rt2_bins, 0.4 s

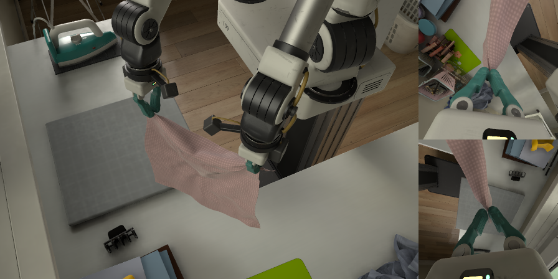R 429 89 334, 4 17 -99, 86 49 12, 2. L 296 295 336, -2 -3 -100, -81 -59 3, 0. Camera 533 599 956, -24 -52 -82, -91 41 1

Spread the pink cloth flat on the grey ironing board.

0 146 59 131 117 127 94 234 178 71 130 131 122 89 255
